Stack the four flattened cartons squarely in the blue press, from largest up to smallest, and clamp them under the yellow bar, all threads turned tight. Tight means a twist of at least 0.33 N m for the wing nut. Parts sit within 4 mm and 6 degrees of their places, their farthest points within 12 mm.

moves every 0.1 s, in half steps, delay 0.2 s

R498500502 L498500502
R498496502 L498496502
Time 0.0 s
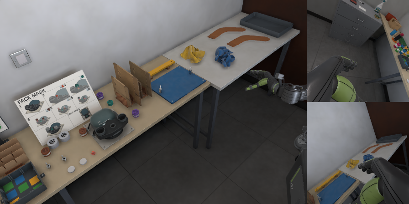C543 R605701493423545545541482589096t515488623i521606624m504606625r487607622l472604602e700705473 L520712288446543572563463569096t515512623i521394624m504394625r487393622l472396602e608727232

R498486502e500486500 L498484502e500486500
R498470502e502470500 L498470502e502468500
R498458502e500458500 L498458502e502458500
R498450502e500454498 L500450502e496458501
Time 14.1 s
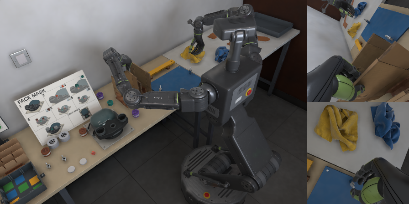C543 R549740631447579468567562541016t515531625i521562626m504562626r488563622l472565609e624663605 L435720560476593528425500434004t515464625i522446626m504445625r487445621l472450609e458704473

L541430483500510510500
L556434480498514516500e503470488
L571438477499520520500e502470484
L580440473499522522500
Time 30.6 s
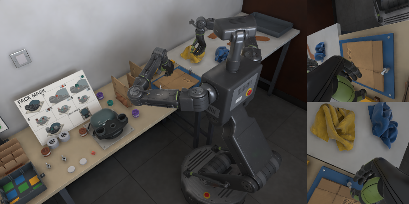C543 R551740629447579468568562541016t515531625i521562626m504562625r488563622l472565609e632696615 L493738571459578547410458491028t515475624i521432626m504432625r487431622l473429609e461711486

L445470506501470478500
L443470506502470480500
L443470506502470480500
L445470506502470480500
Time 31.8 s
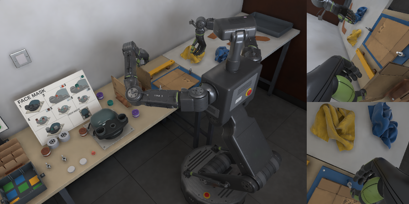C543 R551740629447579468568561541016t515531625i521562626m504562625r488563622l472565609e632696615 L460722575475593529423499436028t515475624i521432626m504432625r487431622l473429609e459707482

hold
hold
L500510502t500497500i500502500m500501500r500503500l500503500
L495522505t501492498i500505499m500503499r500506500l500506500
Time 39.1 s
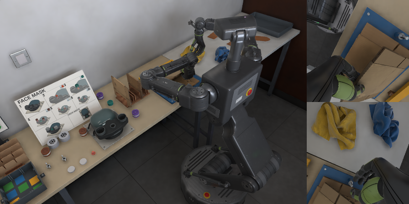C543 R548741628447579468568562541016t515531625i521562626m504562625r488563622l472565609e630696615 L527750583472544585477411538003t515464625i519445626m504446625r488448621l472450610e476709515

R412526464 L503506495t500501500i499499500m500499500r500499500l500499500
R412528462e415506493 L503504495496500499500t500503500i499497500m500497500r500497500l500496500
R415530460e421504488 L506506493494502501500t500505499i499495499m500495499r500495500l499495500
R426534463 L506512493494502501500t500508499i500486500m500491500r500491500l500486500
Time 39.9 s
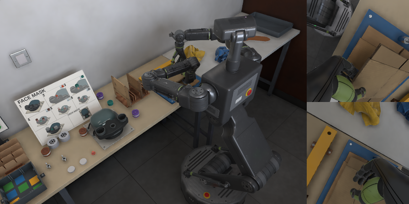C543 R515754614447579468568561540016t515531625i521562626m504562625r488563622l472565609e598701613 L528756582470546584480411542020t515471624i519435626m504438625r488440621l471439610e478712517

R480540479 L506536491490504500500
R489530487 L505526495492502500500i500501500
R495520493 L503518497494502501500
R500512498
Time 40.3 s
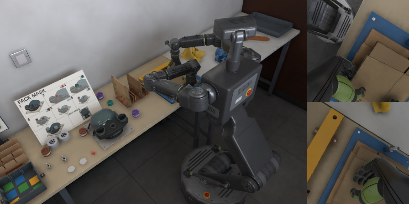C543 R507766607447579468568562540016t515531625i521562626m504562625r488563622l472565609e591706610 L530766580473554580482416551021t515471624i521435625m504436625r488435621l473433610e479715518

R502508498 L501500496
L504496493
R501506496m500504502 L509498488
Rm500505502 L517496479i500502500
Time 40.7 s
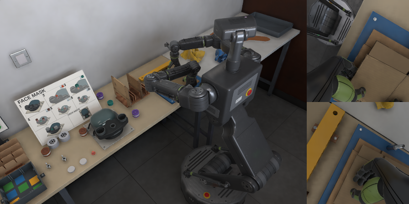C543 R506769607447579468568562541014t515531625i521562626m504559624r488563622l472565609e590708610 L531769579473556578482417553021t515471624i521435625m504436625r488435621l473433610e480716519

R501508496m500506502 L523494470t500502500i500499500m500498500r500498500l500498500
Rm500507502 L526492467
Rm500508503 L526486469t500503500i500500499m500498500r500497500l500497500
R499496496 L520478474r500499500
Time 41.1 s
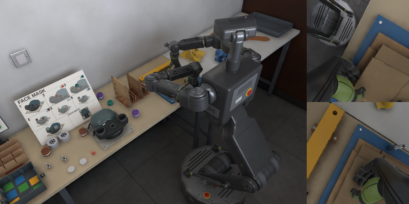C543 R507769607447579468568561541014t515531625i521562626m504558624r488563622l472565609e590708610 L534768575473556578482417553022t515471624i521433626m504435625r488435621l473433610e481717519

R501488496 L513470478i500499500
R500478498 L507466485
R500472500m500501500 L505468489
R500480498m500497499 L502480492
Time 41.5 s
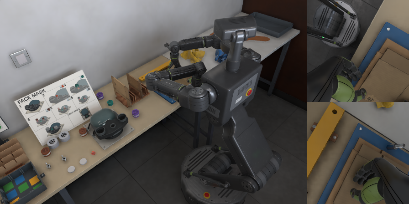C543 R507769606447579468568561541017t515531625i521562626m504564626r488563622l472565609e590708610 L538764570473556578482417553026t515474624i521433625m504433625r487432621l473430610e482715521

R501490496
hold
Rm500499499
hold
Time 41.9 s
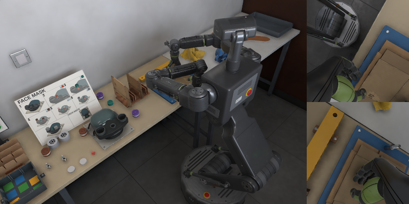C543 R507766606447579468568562541016t515531625i521562626m504564626r488563622l472565609e590707610 L539760568473556578482417553026t515474624i521433625m504433625r487432621l473430610e482713521

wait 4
R504488501 L495496497501496496500
R509476504 L484494496501492494500m500499500r500499500
R516460510e513474507 L471488493500486490500
R523448515 L459484491501480486500
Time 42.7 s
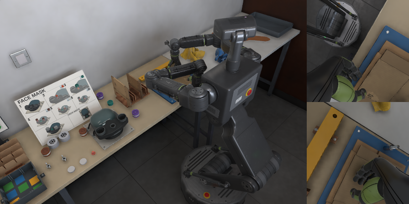C543 R507765607447579468568562540016t515531625i521562626m504562625r488563622l472565609e590706610 L538760569473556578481417553026t515474624i521433625m504433625r487432621l473430610e481713521

R538444521 L447482488502476482500
R550446526 L441480489502472480500i500499500l500499500
R565454531 L437478488502470480500
R574464533 L437478490502470480500
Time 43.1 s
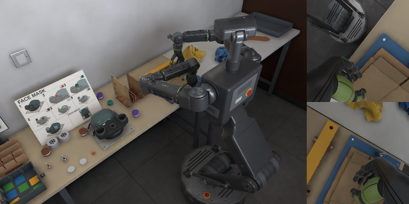C543 R512755610447579468567562541016t515531625i521562626m504562625r488563622l472565609e596701612 L529757567468559575465420548027t515474624i521433625m504432625r487431621l473430610e474714513

R578470534 L439478490501470478500
R578474534 L439476490501470478500
R580474535e571488504 L435476487502470480500e472492434
R578474534e570488499 L431478486502470480500
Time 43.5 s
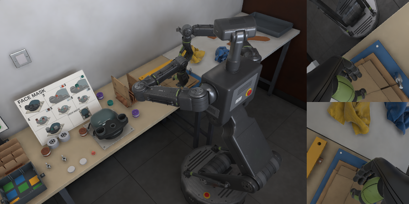C543 R528747618447579469567562541016t515531625i521562626m504562625r488563622l472565609e611698615 L515753565462564567443427537027t515474624i521432625m504432625r487431621l473429610e466714499

R571476530e560494497 L427476488503470478500
R560482524e546498496 L425476485501472478500
R541486518e534494495 L419474486501472480500
R528490511e521496497 L413474484502470480500
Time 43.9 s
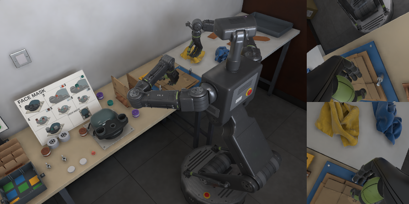C543 R546741626447579468567562541016t515531625i521562626m504562625r488563622l472565609e627696615 L498748562459570558423439519027t515474624i521432625m504432625r487431621l473429610e460713484

R512494503e506502499 L414474483503470478500
L414474483503470478500
L413474484501470480500
R500498498 L415476485501472480500
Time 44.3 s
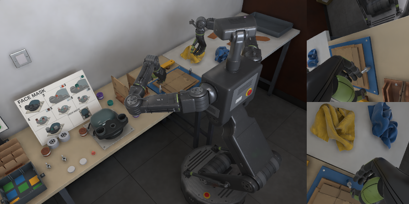C543 R551740629447579468568562541016t515531625i521562626m504562625r488563622l472565609e632696615 L479742558459576550412453499027t515474624i521432625m504432625r487431621l473429610e458712471

L417474485502472480500
L418474483502470480500
L422476484501470480500
L425478485501470480500
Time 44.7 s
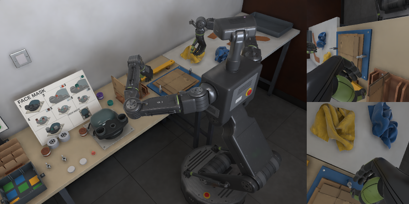C543 R551740629447579468568561541016t515531625i521562626m504562625r488563622l472565609e632696615 L463738555461582543408466482027t515474624i521432625m504432625r487431621l473429610e458711463

L431478488502470480500
L435480487502470480500
L437480488502470480500
L439480488502470480500e499488504
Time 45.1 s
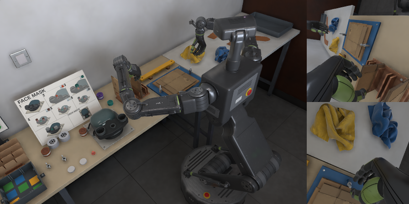C543 R551740629447579469568561541016t515531625i521562626m504562625r488563622l472565609e632696615 L444733551467588535411483458027t515474624i521432625m504432625r487431621l473429610e458710461

L445482490502474482500
L453484491501478486500
L466488494500484492500
L480492496499488494500
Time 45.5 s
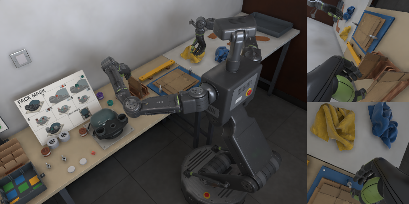C543 R551740629447579469568561541016t515531625i521562626m504562625r488563622l472565609e632696615 L432730549474592530420497440027t515474624i521432625m504432625r487431621l473429610e457708462

L493496496
hold
hold
hold
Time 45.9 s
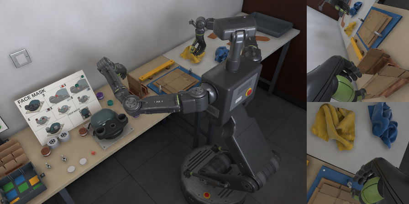C543 R551740629447579469568561541016t515531625i521562626m504562625r488563622l472565609e632696615 L428729548476593528424500434027t515474624i521432625m504432625r487431621l473429610e457707464

hold
L502498500
R502500500
hold
R502498498
hold
L502498498t500499500r500503500l500503500
L500508502t501494499i500503500m500501500
L497522505t500495500i500505500m500505500r500504500l500504500
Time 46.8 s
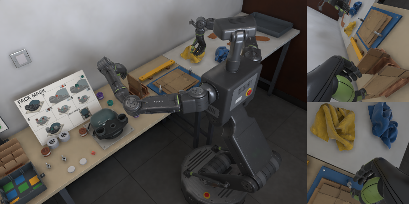C543 R551740629447579468568561541016t515531625i521562626m504562625r488563622l472565609e632696615 L428729548476593528424500435027t515474624i521432625m504432625r487432621l473429610e457707464

L491536510i500505500r500504500l500504500
L489542512t500501500i500501500m499500500
L491538510t501494498i500504499m500501499
L494526507t500496500i500505500m500505500r500504500l500506500
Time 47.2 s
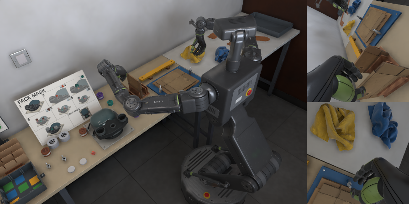C543 R551740629447579469568561541016t515531625i521562626m504562625r488563622l472565609e632696615 L426734550476593528424500435018t515469624i521436625m504436625r487436621l472434610e458709465

L497516505t500498500m500504500r500505500
L500510502t499499501i500504500m500504500r500505500l500506500
L500504500t500498500i500505500m500505500r500505500l500506500
Lt500497500i500505500r500505500l500506500
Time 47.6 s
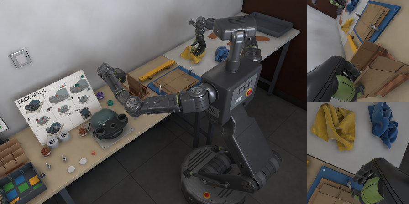C543 R551740629447579468568561541016t515531625i521562626m504562625r488563622l472565609e632696615 L424741552476593528424500435011t515466624i521441625m504439625r487440622l472439610e458712467

Lt500501500i500503500m500505500r500505500
L502498500i500499500m500505500r500500499
Lm500505500r500499500
Lt500494499i500504499m500500499r500501500l500502500
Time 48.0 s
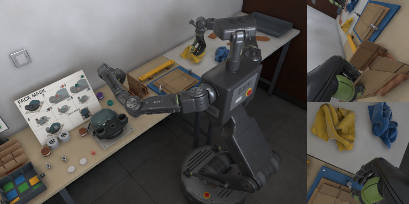C543 R551740629447579469568561541016t515531625i521562626m504562625r488563622l472565609e632696615 L424741552476593528424500435007t515467625i521445626m504445625r487446622l472447610e458712468

Lt501485496i499508497m500501498r500501500
Lt502479493i499511496m500503498r501503499
Lt502480493i499511496m501505498r501503499
L503488497m501506498l500501500
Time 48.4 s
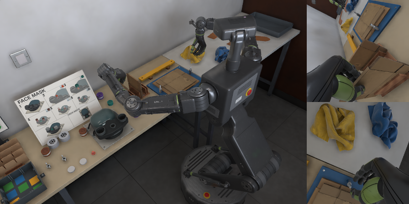C543 R551740629447579469568561541016t515531625i521562626m504562625r488563622l472565609e632696615 L424741552476593528424500435004t515464624i521446625m504445625r487446622l472449610e458712468

L503478495i499512496m501506497
L505460495
L508444494
L512430491502502502500e496468501
L518428492501504504500e499468496
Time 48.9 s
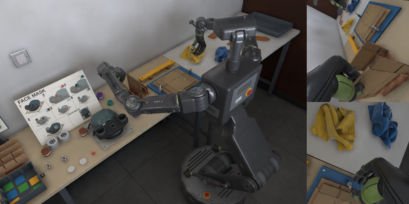C543 R551740629447579468568561541016t515531625i521562626m504562625r488563622l472565609e632696615 L425737552476593528424500435004t515465624i520446626m505446625r488446622l472449610e458711468

L530434493500508508500e499474494
L542444495499514512500e499478494
L556454498500520516500
L566462500499524520500
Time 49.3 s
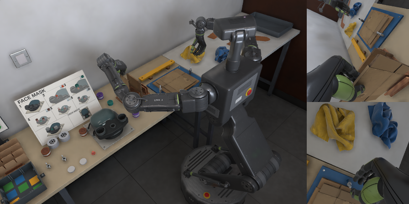C543 R551740629447579469568561541016t515531625i521562626m504562625r488563622l472565609e632696615 L427724551474592529423499436004t515464624i520446626m505446625r488447622l472449610e457704466

L570468499499526522500
L570468499501526525500
L572468500501528525500
L572470498499528522500
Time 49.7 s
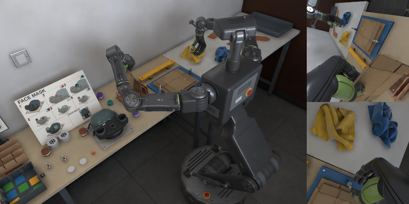C543 R551740629447579468568561541016t515531625i521562626m504562625r488563622l472565609e632696615 L440715551466588533415487449003t515464624i520446626m505446625r488447622l472449610e457702464

L572470500499528522500
L571472502501528523500
L573478504501528523500
L572486508499526522500
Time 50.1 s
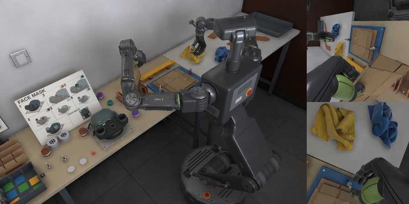C543 R551740629447579468568561541016t515531625i521562626m504562625r488563622l472565609e632696615 L457708551458580542410468470003t515464624i520446626m505446625r488447622l472449610e457699465

L575498515499528522500e503482531
L573508521499528522500
L572522527499528522500
L569534530499530520500i500512495m500504498
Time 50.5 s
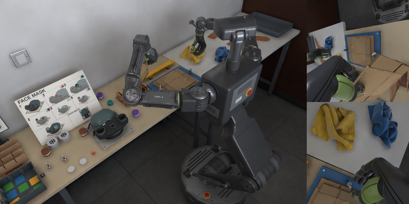C543 R551740629447579468568561541016t515531625i521562626m504562625r488563622l472565609e632696615 L472705554454572551413452488003t515464624i520446626m505446625r488447622l472449610e458696470

L565542531499530520500
L564548533499530520500
L562552535499530520500
L561554536501530521500
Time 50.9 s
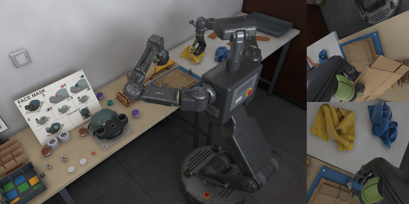C543 R551740629447579468568561541016t515531625i521562626m504562625r488563622l472565609e632696615 L487712561455565561422438507004t515464624i521446626m504446625r488447622l472449610e459696480

L562554535501530521500
L560554534501530521500
L560552534501530521500e523508554
L560552534501530521500
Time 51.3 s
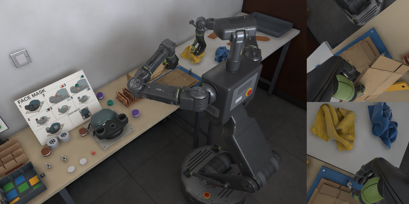C543 R551740629447579468568561541016t515531625i521562626m504562625r488563622l472565609e632696615 L499722569459559570434428521004t515464624i521446626m504446625r488447622l472449610e462700492

L560552534501530521500
L558550534500528518500
L551546530500526518500
L544538524500522516500
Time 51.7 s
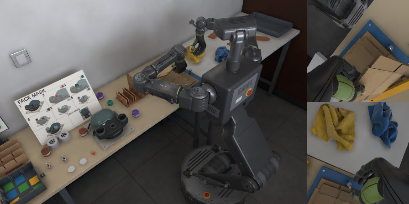C543 R551740629447579468568561541016t515531625i521562626m504562625r488563622l472565609e632696615 L515735579468551579456418535004t515464624i521446626m504446625r488447622l472449610e468703504

L531526517502516511500
L518516510501510506500
L508508502
L502500498
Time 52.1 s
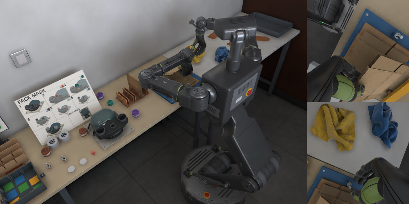C543 R551740629447579468568561541016t515531625i521562626m504562625r488563622l472565609e632696615 L524743585474548584471414541004t515464624i521446626m504446625r488447622l472449610e474705513

hold
hold
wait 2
L499496496
L497496495
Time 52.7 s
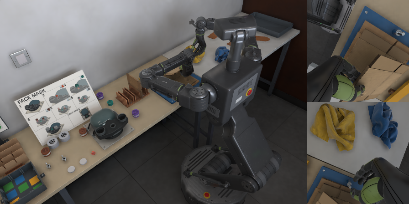C543 R551740629447579468568561541016t515531625i521562626m504562625r488563622l472565609e632696615 L526745586476548584474413542004t515464624i521446626m504446625r488447622l472449610e475706514

hold
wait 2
R488502491 L501508496
R471506483 L501520496502498500500
R447510472 L501532494502496502500
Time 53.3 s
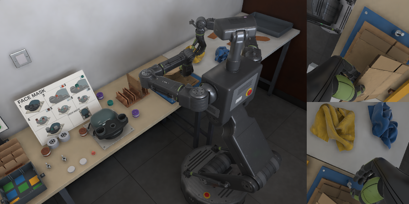C543 R551740629447579468568561541016t515531625i521562626m504562625r488563622l472565609e632696615 L525745586476548584474413542004t515464624i521446626m504446625r488447622l472449610e474705514

R429516461 L501538494500494502500
R419520457e430502503 L499532494
R416522454e422500499 L499522496500496500500t500485495i499510496m500503499r500501500
R416522454 L501512496t500495499i500503499m500501500r500501500
